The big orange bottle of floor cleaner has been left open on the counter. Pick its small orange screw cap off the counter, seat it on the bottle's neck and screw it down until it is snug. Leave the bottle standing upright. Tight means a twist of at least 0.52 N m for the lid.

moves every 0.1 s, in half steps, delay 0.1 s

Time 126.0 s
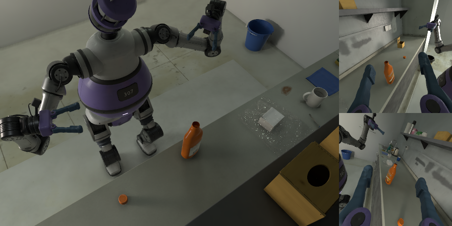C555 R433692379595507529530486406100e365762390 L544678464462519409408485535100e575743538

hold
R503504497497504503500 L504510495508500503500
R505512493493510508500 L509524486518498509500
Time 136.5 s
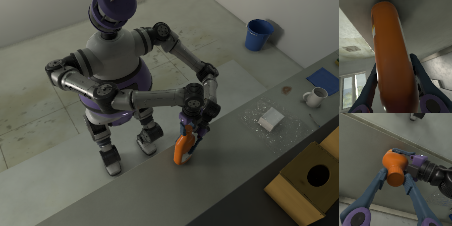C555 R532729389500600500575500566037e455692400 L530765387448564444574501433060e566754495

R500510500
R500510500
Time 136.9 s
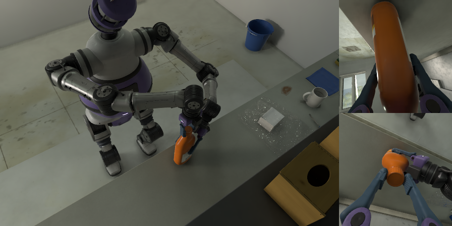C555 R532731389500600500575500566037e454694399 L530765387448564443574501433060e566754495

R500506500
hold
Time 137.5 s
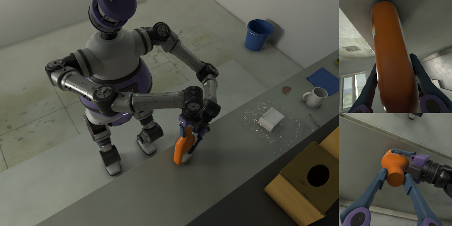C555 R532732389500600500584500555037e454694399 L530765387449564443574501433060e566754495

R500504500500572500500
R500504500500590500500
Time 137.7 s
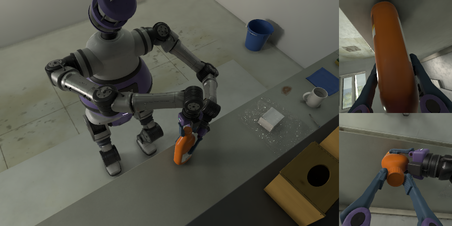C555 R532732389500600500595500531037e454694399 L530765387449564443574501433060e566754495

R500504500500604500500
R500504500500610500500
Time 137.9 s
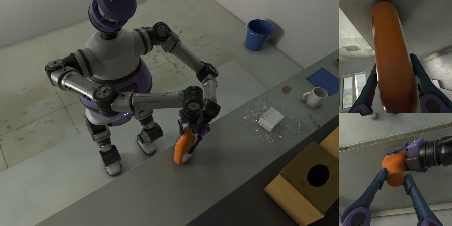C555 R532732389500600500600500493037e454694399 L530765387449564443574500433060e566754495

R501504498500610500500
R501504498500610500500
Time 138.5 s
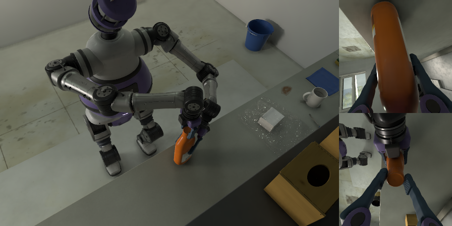C555 R532732389500600500525500403037e454693399 L530765387449565444574500433060e566754495

R498504499500610500500
R498504499500610500500
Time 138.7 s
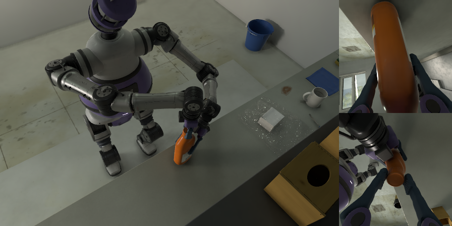C555 R532732389500600500484500401037e454693399 L530765387449565443574500433060e566754494

R498504499500610500500
R500504500500612500500
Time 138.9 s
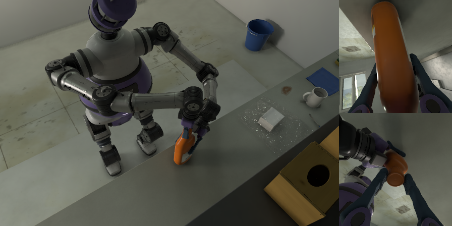C555 R532732389500600500455500411037e454693398 L530765387449565443574500433060e566754495

R500504500500612500500
R500504500500610500500
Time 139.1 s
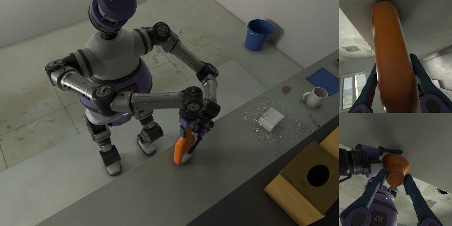C555 R532732389500600500416500445037e454693398 L530765387449565443574500433060e566754495

R498504499500610500500
R498504499500610500500
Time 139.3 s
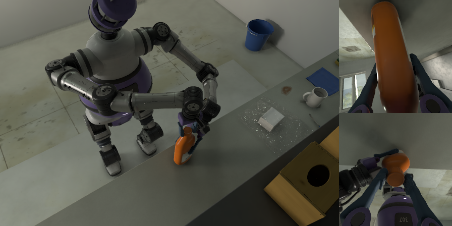C555 R532732389500600500401500483037e454692398 L530765387449565443574500433060e566754495

R500504500500608500500
R500504500500596500500
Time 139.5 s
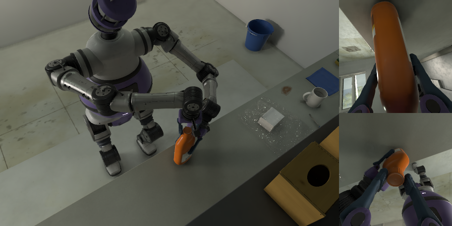C555 R532732389500600500403500524037e453692398 L530765387449565443574500433060e566754495

R500504500500580500500
R500504500500566500500 L500498500500498500500
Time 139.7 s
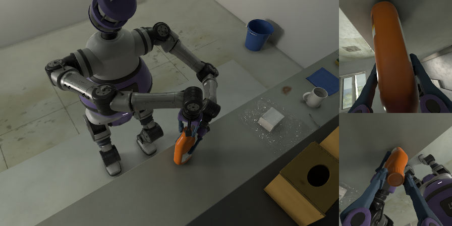C555 R532733389500600500414500551037e453692398 L530765387448564444574500433060e566754495

R500504500500558500500
R500504500500548500500
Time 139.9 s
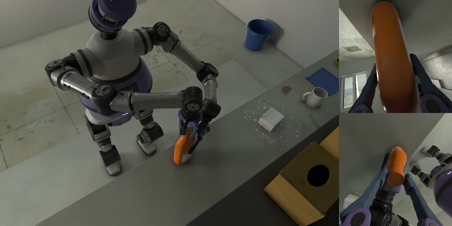C555 R532733389500600500423500564037e453692398 L530765387448564444574500432060e566754494

R500504500500540500500
R500504500500526500500 L502498501
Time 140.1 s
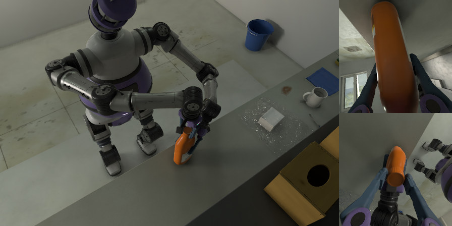C555 R532733389500600500435500576038e453692398 L530765387448564444573500432060e566753494

hold
hold
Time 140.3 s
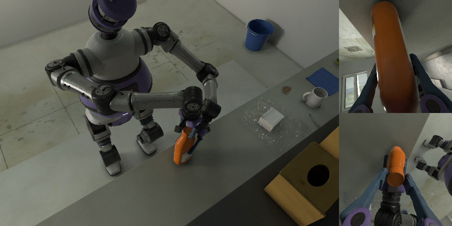C555 R532733389500600500437501577038e453692398 L530765387447564444573500431060e566753494

R500504500500508500520
hold
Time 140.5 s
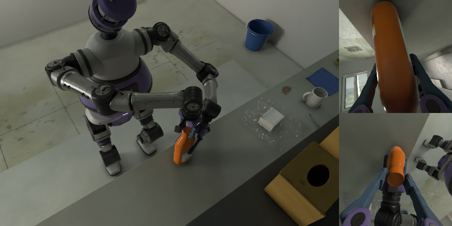C555 R532733389500600500437501577038e453692398 L530765387447564444573500431060e566753494

hold
hold
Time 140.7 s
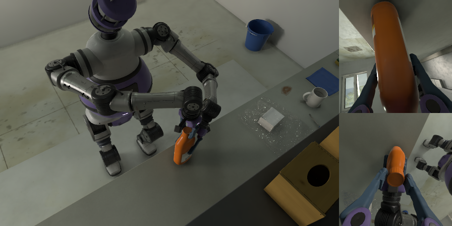C555 R532733389500600499438501578046e453692398 L530765387448564444574500433060e566754494

R500500500
hold
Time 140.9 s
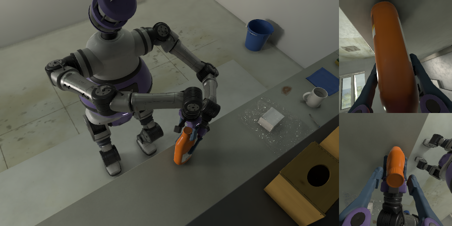C555 R532733389500600500439501579058e453692398 L530765387449564443575500434060e566754495

R500496500
R499480502501500498500
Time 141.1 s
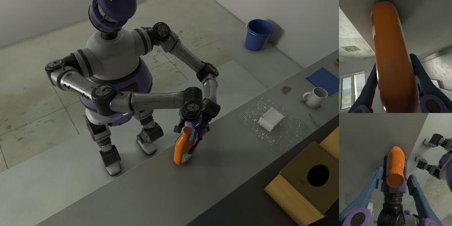C555 R532733389500600500439501580058e453692398 L530765387449564443575501434060e566754495

R499460502499496497500
R496448501496490492500
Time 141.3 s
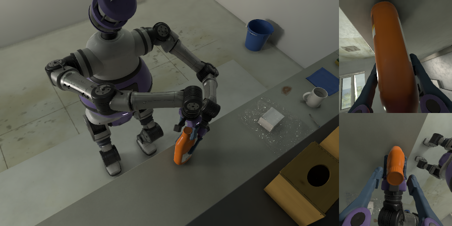C555 R532729389501600499438501579058e453690399 L530765387449564443575501434060e566754495

R490446503494484487500
R483454500492480482500 L502492501
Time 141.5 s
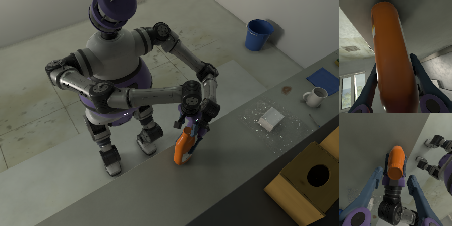C555 R531723389506600497434506575058e450687396 L530765387449564443575500434060e566754495

R479464499490476481500 L503488503
R477472500488474481500 L504482506
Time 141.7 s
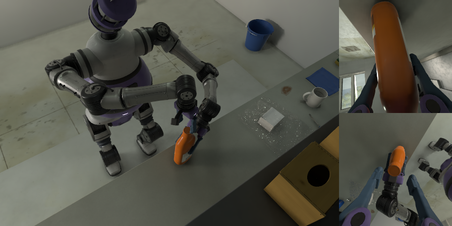C555 R529719389514599494428514568058e443684391 L531765387449565443575501434060e566753495

R474478501486474480500 L507478509
R468486501485474482500 L513482511
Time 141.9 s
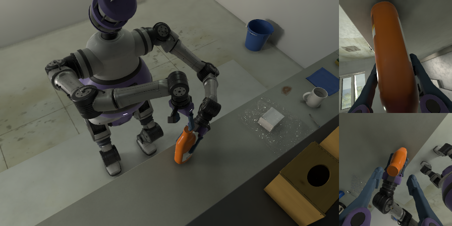C555 R526716389522597490423524560058e437683387 L531763388449565443575500434060e567753495

R467490498485474482500 L516486514
R465492498485476482500 L519490518500498500500
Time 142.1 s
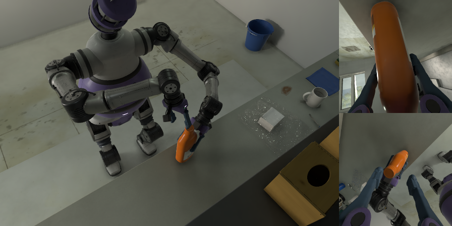C555 R523716389528595487420530553058e433683384 L533762389449565443575500434060e567752496

R460494498483476483500 L520494520
R456496499482476485500 L520498520
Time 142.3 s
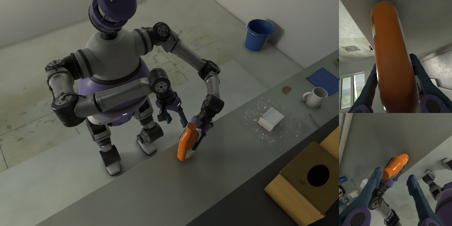C555 R519715389536592484419539543058e426683380 L535762391450565443575500434060e568752498

R452498497482476485500 L517500517
R451500495480478484500 L516502514500498500500
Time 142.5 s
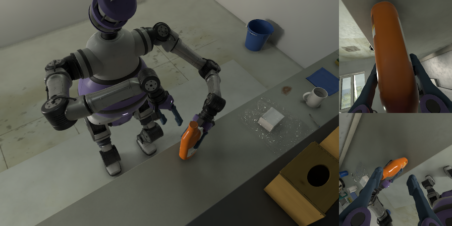C555 R513714389545587481418549529058e414684375 L538763393450565443575500434060e569752501

R449500494480480484500 L511506510
R452500497483482488500 L507508509
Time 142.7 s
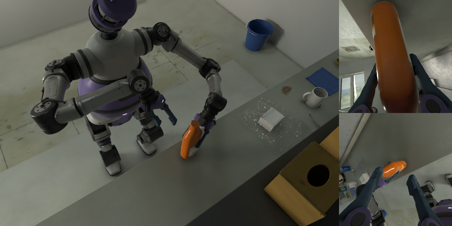C555 R507715388552583477419556519058e406686373 L539764394450565442576500435060e570752503

R458500498486484491500 L506506506
R467500497488488493500 L505504504
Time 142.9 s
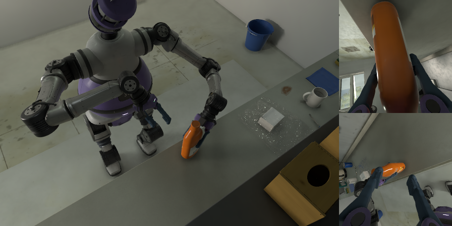C555 R504715388555580477420559512058e402687372 L539765395450565442576501435060e570753503

R474502497491492495500 L501502503
R485502501 L499500502
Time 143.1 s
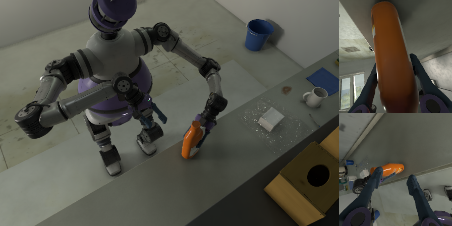C555 R500715388559577475421562505058e395689371 L540765395450564442576500435060e570753504

R496500501498500499500
hold
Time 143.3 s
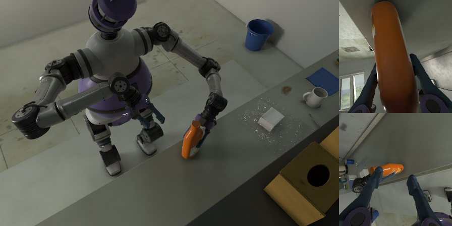C555 R499715388559577475422562505058e394689370 L540765395450565442576500435060e570753504

hold
L499496502
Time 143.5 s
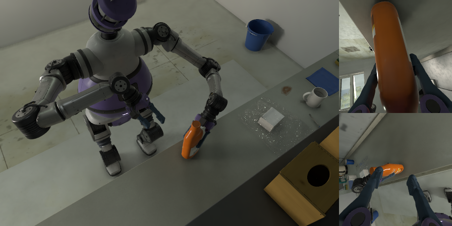C555 R499715388559577475422562505058e394689370 L540765395450564442576500435060e570753504

hold
hold
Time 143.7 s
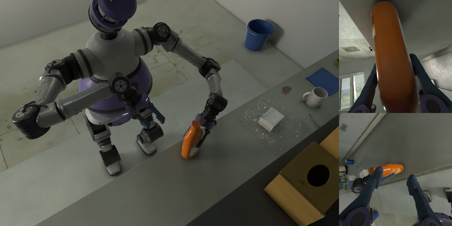C555 R499715387559577475422562505058e394689371 L540765395450564442576500435060e570753504

hold
hold
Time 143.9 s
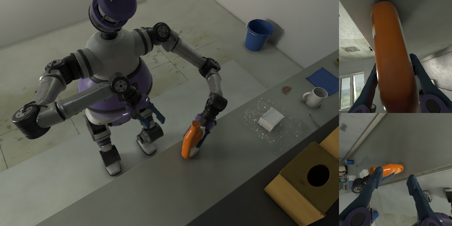C555 R499715388559577475422562505058e394689371 L540765395450564442576500435060e570753504

hold
hold
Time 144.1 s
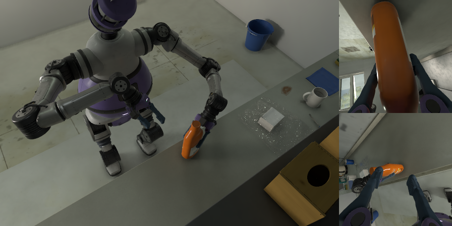C555 R499715387559577475422562505058e395689371 L540765395450564442576500435060e570753504

hold
L499496502500500500539
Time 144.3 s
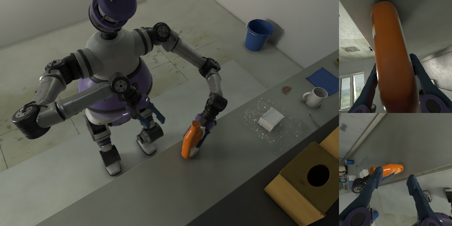C555 R499715387559577475422562505058e395689371 L540765395450564442576500435060e570753504

L500500500
L500500500
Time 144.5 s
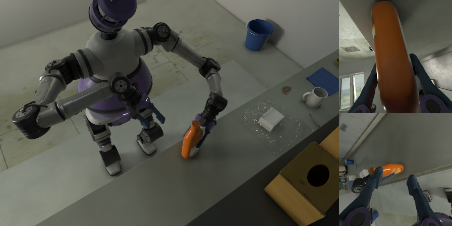C555 R499715388559577475422562505058e395689371 L540765395450564442576500435067e570753504

hold
hold
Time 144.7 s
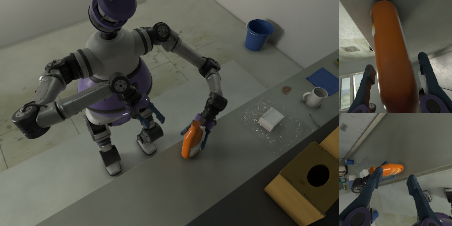C555 R499715388559577475422562505058e395689371 L540765395450564442576500435099e570753504

L505498508
L516492521
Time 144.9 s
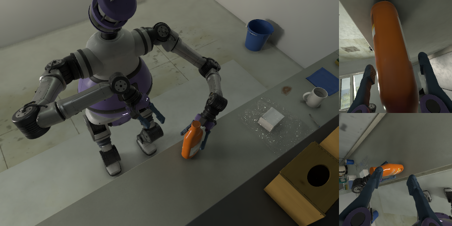C555 R499715388559577475422562505058e395689370 L540765396450564442576500435099e570753505

L529486532
L538480541
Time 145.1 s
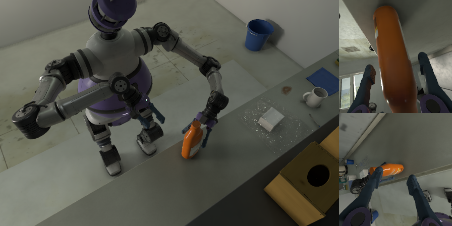C555 R499715388559577475422562505058e394689371 L542764398450564442576500435099e570752506

L544474550
L550468556501500498500
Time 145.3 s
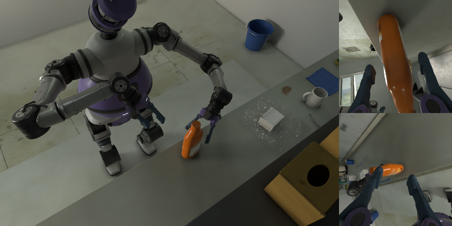C555 R499715388559577475422562505058e394689370 L548761405450564442576500435099e573750513

L552464561503500497500
L553462560505500498500
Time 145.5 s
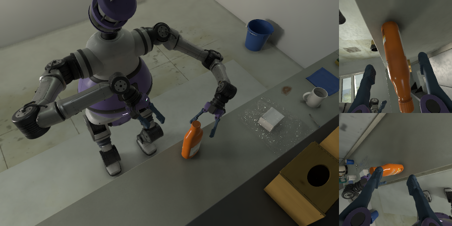C555 R499715388559577475422562505058e394689370 L554757411451566442576500435099e575747519

L547466551505502498500
L539470544506502496500
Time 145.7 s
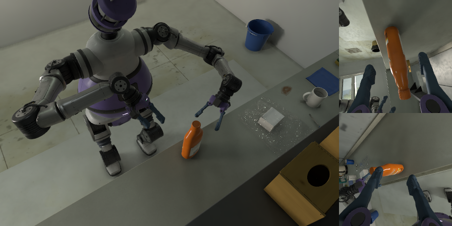C555 R499715388559577475422562505058e394689370 L558754416452567443576500435099e576745521

L530476534506500494500
L523482525506500496500
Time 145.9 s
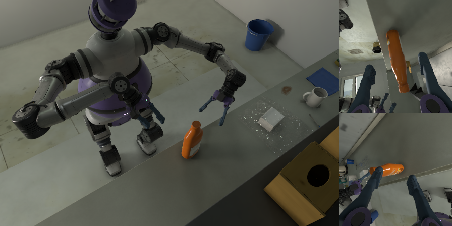C555 R499715388559577475422562505058e394689370 L563750421453569445576500435099e577741525

L515490516503500497500
L506496506
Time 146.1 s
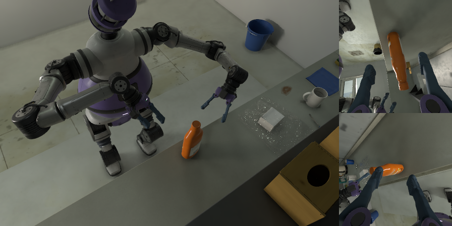C555 R499715388559577475422562505058e394689371 L565749423454571446576500435099e578739526

hold
hold
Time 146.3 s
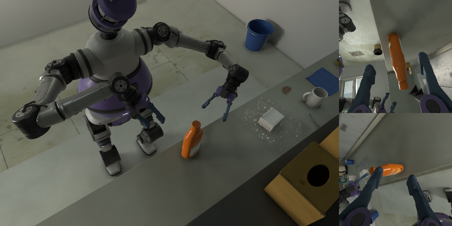C555 R499715388559577475422562505058e394689371 L565748423454571446576500435099e578739527

hold
hold
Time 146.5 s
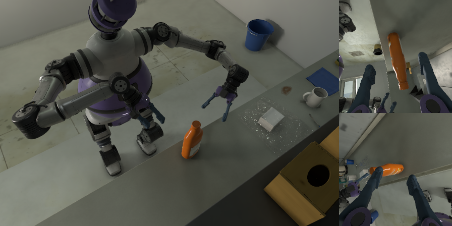C555 R499715388559577475422562505058e395689371 L565748423454571446576500435099e578739526

hold
hold
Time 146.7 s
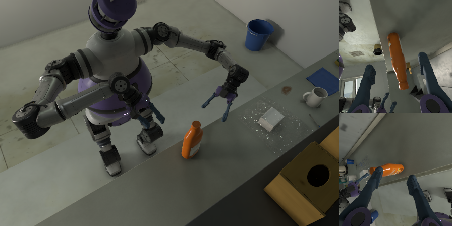C555 R499715388559577475422562505058e395689371 L565748423454571446576500435099e578739526

hold
hold
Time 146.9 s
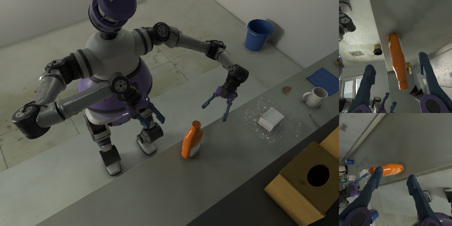C555 R499715388559577475422562505058e395689371 L565748423454571446576500435099e578739526

done
